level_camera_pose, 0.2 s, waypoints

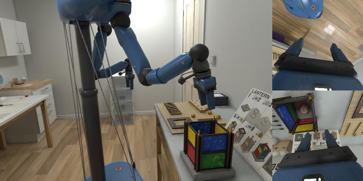R 294 260 746, 21 98 4, -16 -1 99, 50. L -73 364 1611, 0 100 0, -36 0 93, 94. Base. Camera 512, -1 24 97, 100 5 0
R574565437521598504484499599050 L482591653500600500464500593094 B500500500

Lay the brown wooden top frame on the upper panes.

R587573450521597511457499590056 L482591653501600500464500593094
